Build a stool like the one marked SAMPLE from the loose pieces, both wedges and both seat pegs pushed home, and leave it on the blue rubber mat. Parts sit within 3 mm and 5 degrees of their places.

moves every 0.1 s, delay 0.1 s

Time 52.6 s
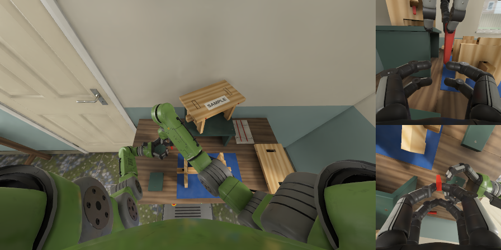C556 R480660329498600502410500456003t518492646i518511646m482505645r482495645e530620273 L474681332599500515515500401024t518520631i518480630m482481630r482520630e444640265

R504499465499465497500
R504500465499465497500
R504500465499465497500
R504500465498465498500
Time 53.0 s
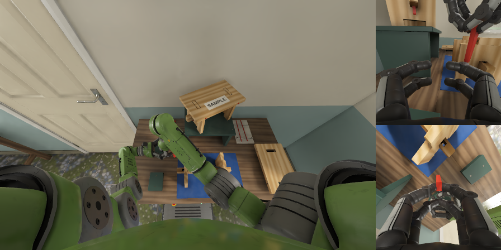C556 R481659316501600502443502418003t518492646i518511646m482505645r482495645e535618265 L474681332599500515515500401024t518520631i518480630m482480630r482520630e445640266

R504499464498465498500
R504499465499466497500
R503499468499469497500
R503500476499476498500
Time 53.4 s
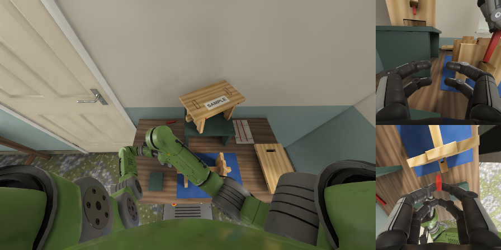C556 R482659302504600502487502401003t518492646i518511646m482505645r482495645e541616258 L474681332599500515515500401024t518520631i518480630m482480630r482520630e444640266

R502500485499485499500
R501500493499493500500
R501500496499497500500
hold
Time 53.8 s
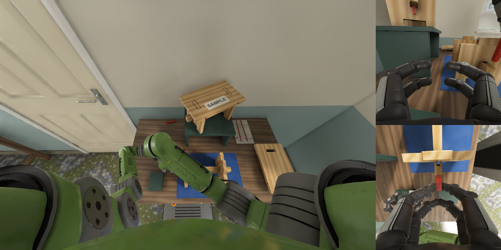C556 R483659298505600501502501400003t518492646i518511646m482505645r482495645e542615256 L474681332599500515515500401024t518520631i518480630m482480630r482520630e444640266

hold
hold
R507502500499500498500i500455464
R513504501498500496500
R517507501498500495500
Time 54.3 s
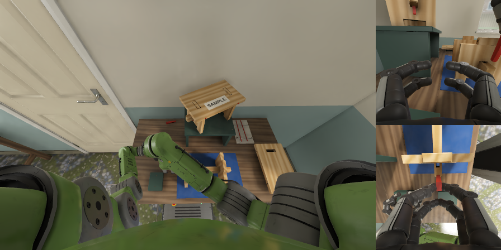C556 R485660298507600500502500400003t518492646i518511646m482505645r482495645e542615256 L474681332599500515515500401024t518520631i518480630m482480630r482520630e444640266

R517510501498501495500
R513511500
R507512499499500499500
R504514499
